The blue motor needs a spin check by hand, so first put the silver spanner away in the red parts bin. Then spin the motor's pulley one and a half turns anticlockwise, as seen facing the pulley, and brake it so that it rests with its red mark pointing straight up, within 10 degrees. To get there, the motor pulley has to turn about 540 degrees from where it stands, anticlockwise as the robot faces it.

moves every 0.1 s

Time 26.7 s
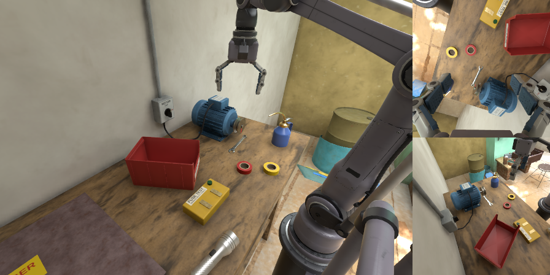C532 R524549397498600502401498516106

R500500500500500500494
R500507503502501499500
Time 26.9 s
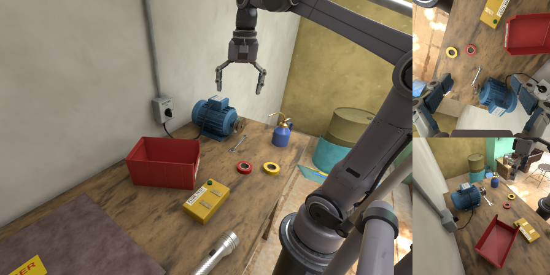C532 R524549397498600503401498517103

R501518509505503497484
R502529515509505494500
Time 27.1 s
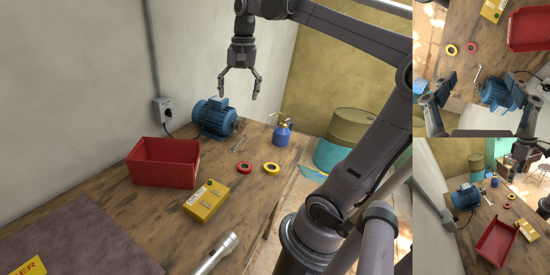C532 R524554399501600507402500519090

R502538519512507492489
R502543521513507492500
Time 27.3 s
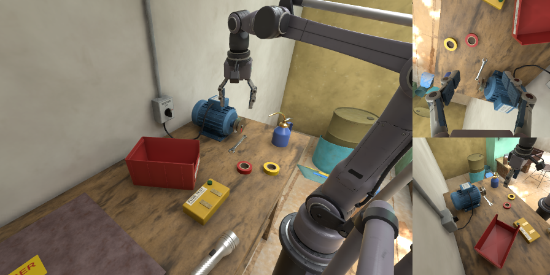C532 R524563403508598517403504525080

R503543522514507492489
R502543523515507493500
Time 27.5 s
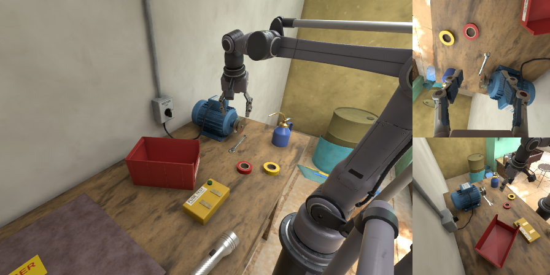C532 R525573408515595527405506530070

R502543522515507493490
R502544522515507493500
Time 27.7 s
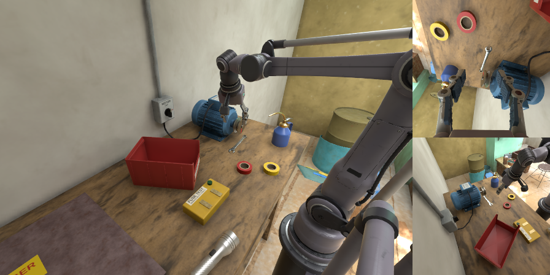C532 R525582413521591536407507536061

R502543522515507494490
R502543522515506494500
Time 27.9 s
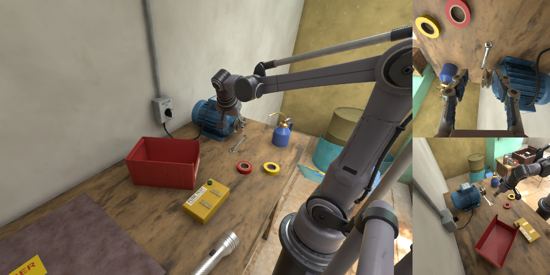C532 R526592418527585545409506542051

R502543521515506494490
R502543521515506495500
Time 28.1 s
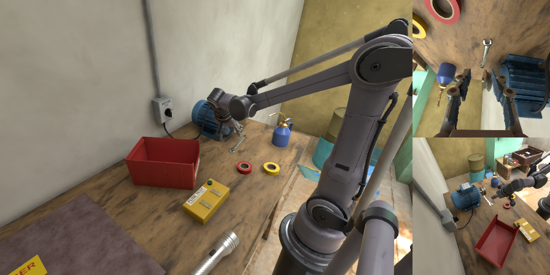C532 R526599422532580552411506545041

R501542521515506496495
R501536518513505496500
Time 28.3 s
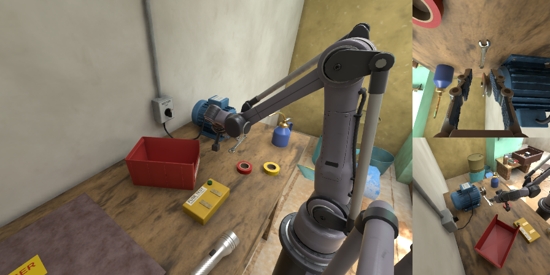C532 R526611427537570561414502551036

R501527513510503497500
R501516507505502498500
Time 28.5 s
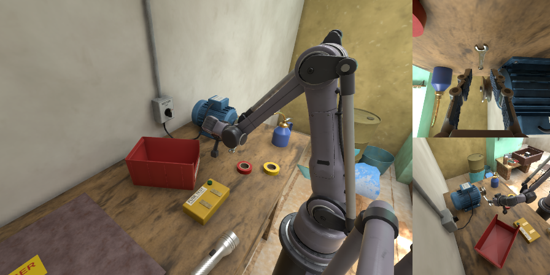C532 R527615429540566564415501552036

R500507503502501500500
hold
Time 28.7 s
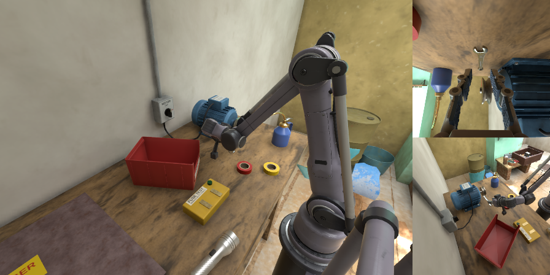C532 R527617430540565565415500553036

hold
R501501501499500500495
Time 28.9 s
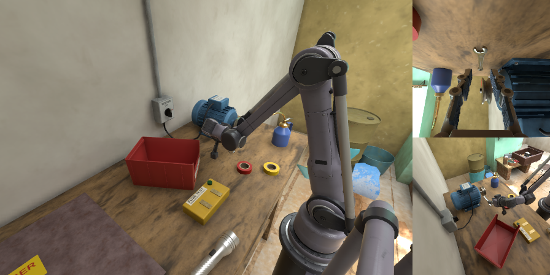C532 R527617430540565565415500553036

R506507508
R510514515500499500494
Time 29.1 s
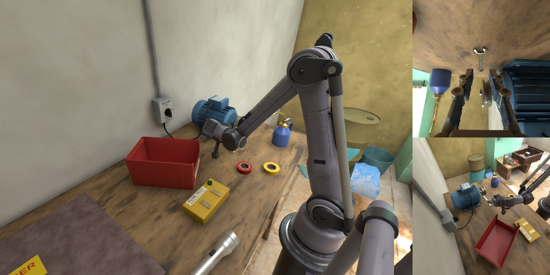C532 R528619432540565564415500553029

R511516515
R509515512
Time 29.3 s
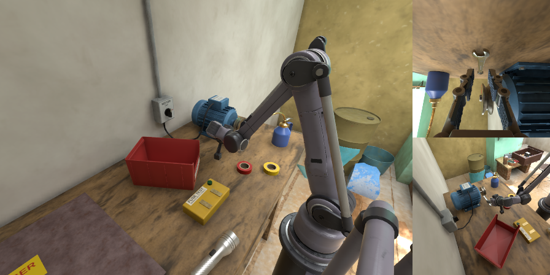C532 R531622436540565565415500552028

R507514509
R505513507
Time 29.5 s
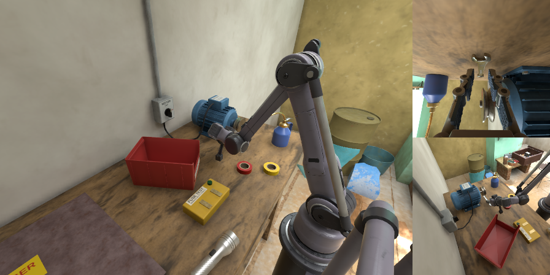C532 R532625437540565565415500552028

R502508504
hold
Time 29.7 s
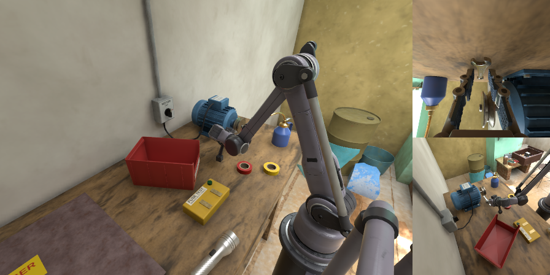C532 R532627438540565565415500552028

hold
hold
R500500499500500500472
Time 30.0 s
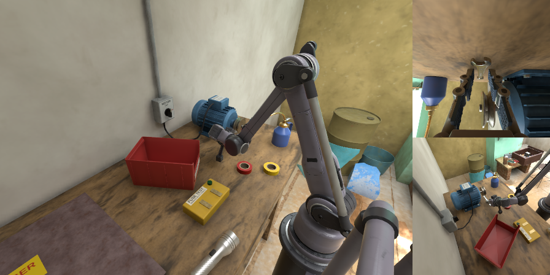C532 R532627438540565565415500552028

hold
hold
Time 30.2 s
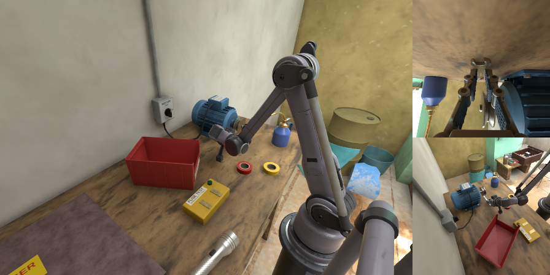C532 R532627438540565565415500552014

hold
hold
hold
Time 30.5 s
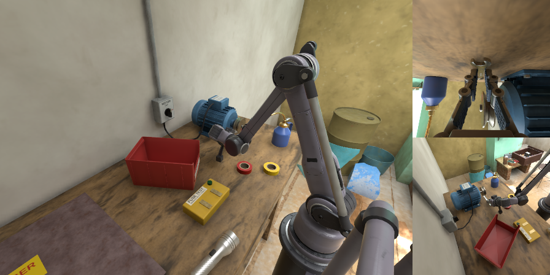C532 R532627438540565565415500552014

R500493485
R500484471500501502500
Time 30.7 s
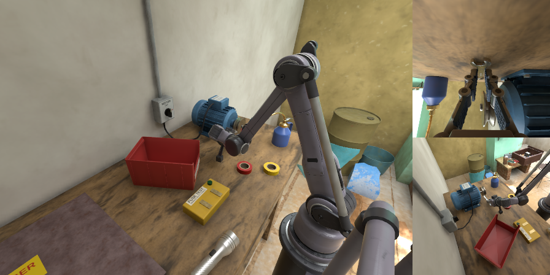C532 R532626437540565565415500552014

R498478466503508511500
R495475467506516521500
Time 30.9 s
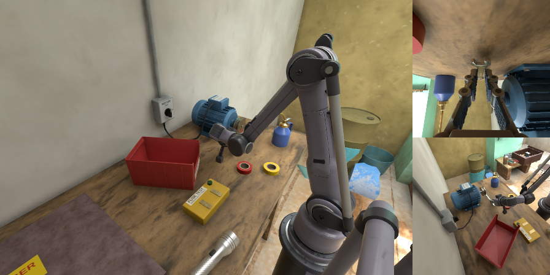C532 R532621428538567564418493556014

R491469468507522528500
R487465469507525532500
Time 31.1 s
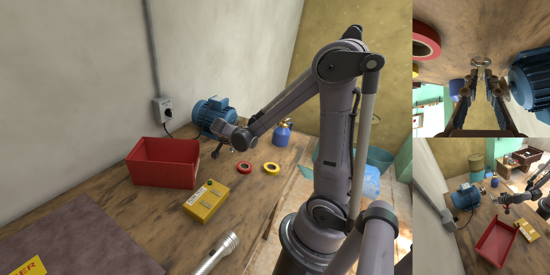C532 R530614421534572561431475568014

R483465472507527533500
R480467477506529533500
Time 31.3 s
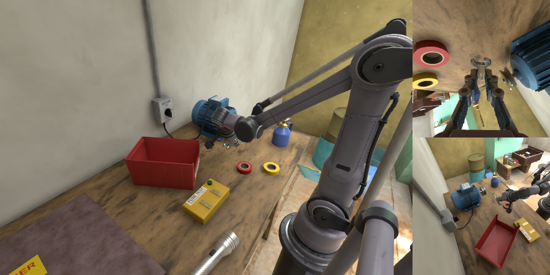C532 R528608416529576559448461576014

R478471481504530532500
R478474484503530531500
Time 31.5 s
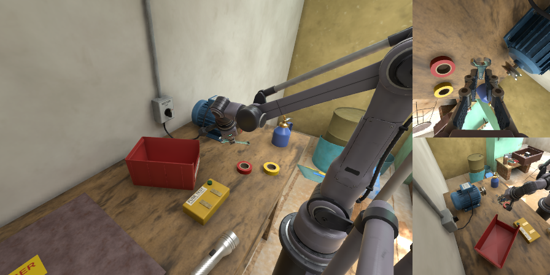C532 R522600410521581554485448584014

R477474485502531531500
R476473485500532531500
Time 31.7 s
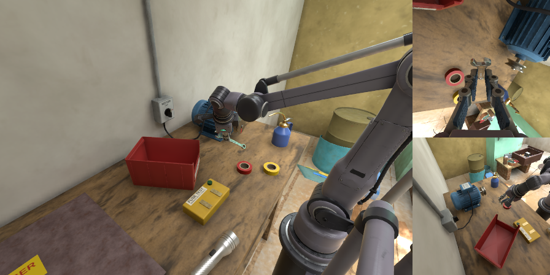C532 R519596407516584552508446584014

R474472485498533530500
R473473485497533528500
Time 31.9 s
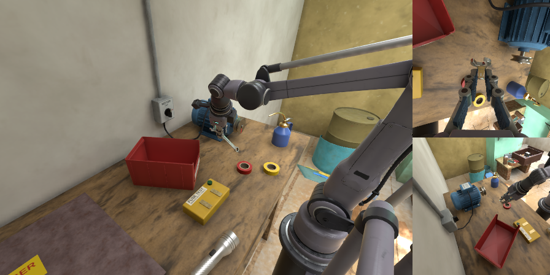C532 R512588403507588547547456576014

R473477486495534527500
R474481488494534527500
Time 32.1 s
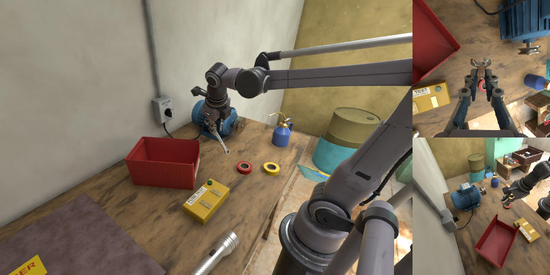C532 R506583400500591542573471562014

R474484489493534527500
R475487490491535526500
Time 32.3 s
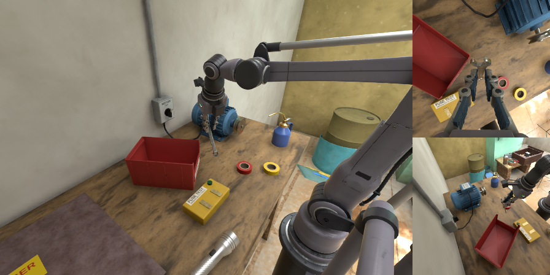C532 R502580398494592539587485548014

R477491492489535524500
R479495494488535523500
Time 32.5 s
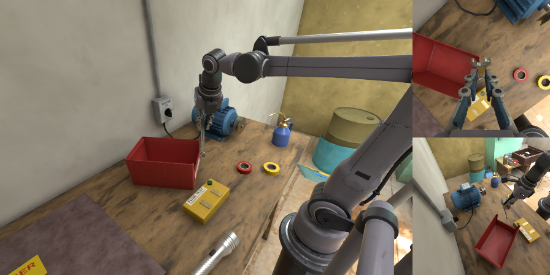C532 R496578396486593534597505524014

R480498495487535523500
R479499495486535522500
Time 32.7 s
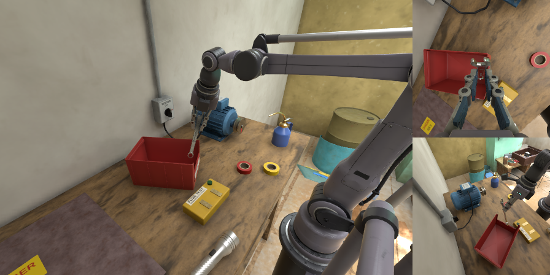C532 R491577394477593529596527489014

R480502496484535521500
R480504497482535520500
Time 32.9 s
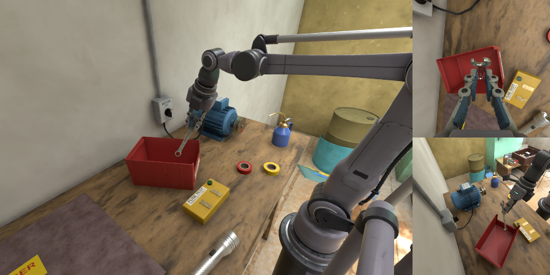C532 R486577393470592524584538461014

R480505498480534519500
R480506498479533518500
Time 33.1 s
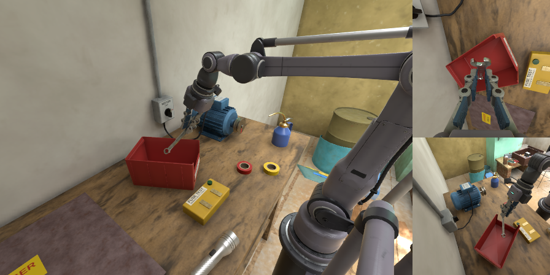C532 R482578392463591519565540436014

R480506498478534517500
R481506497477533516500
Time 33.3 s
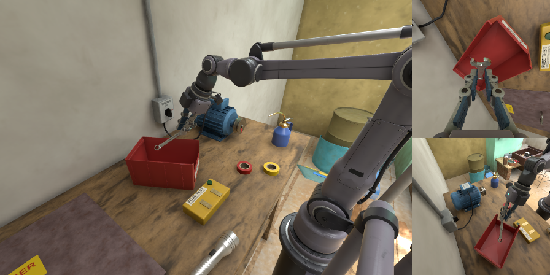C532 R478580392456588514541534416014

R481506498476531515500
R482506499477529513500
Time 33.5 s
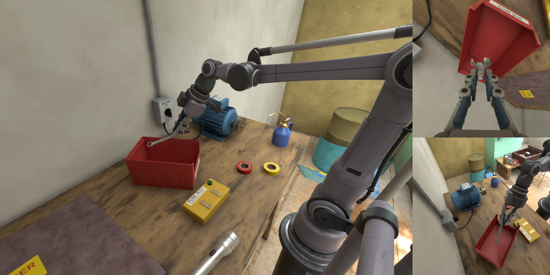C532 R473581391449585510517521404014

R486504499481523510500
R491503498487515507500
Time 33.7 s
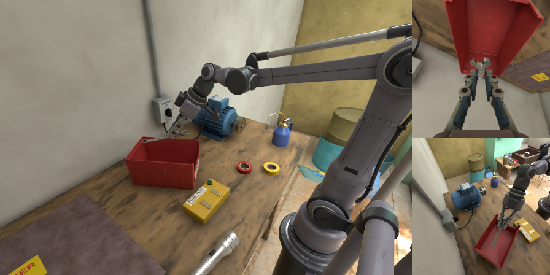C532 R470582391444583507497506400014

R496501499493507504500
R499500500
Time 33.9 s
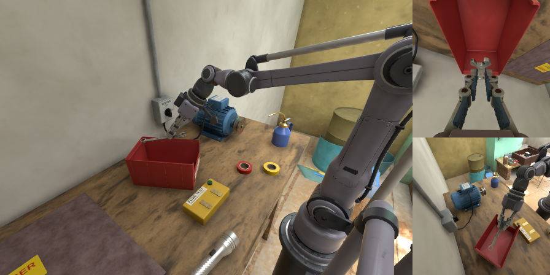C532 R469583390442581505492501400014

hold
hold
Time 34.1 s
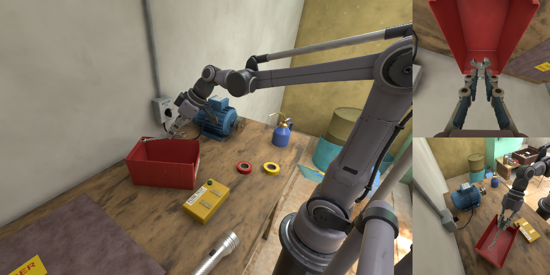C532 R469582390442581505491500400014

R501514500
R503528499
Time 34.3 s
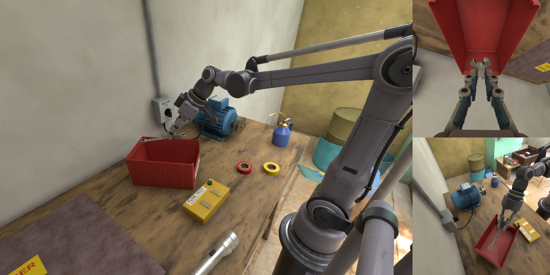C532 R469585390442581505491500400014

R503537499
R502542500
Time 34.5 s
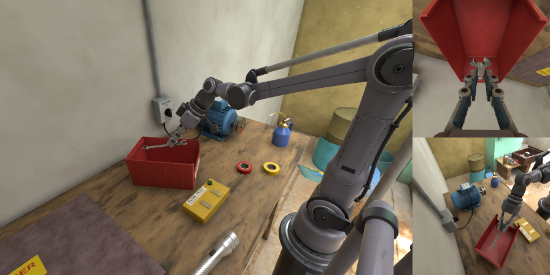C532 R470593390441581505491500400014

R500544500
R500542500
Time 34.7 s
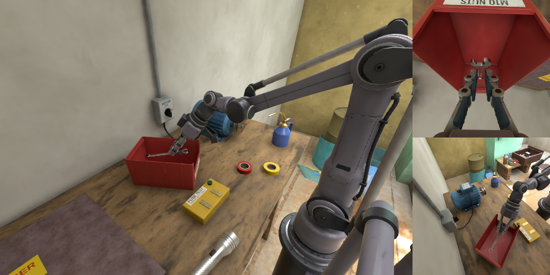C532 R470603390441581505491500400014

R500535500
R501528500
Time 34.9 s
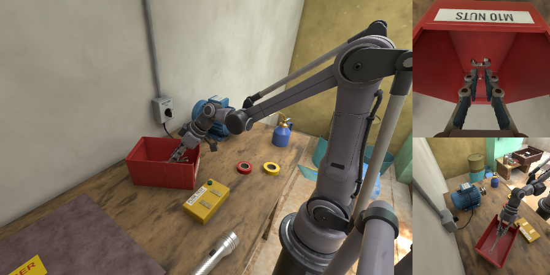C532 R470611390441581505491500400014

R500522500
R500518500
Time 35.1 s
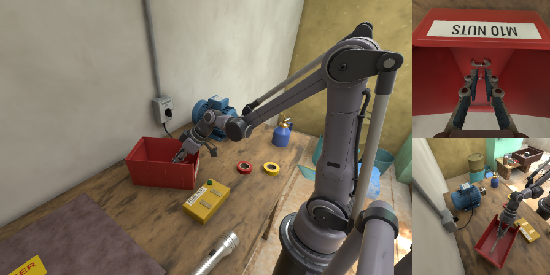C532 R470616390442581505491500400014

R500517500
R500517500
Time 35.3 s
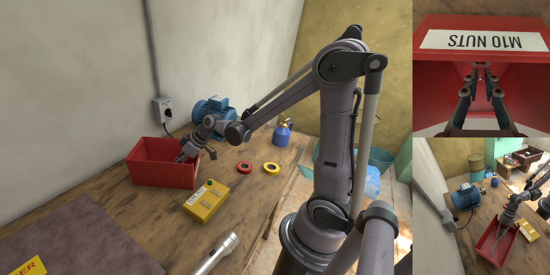C532 R470620390442581505491500400014

R500516501
R500515500
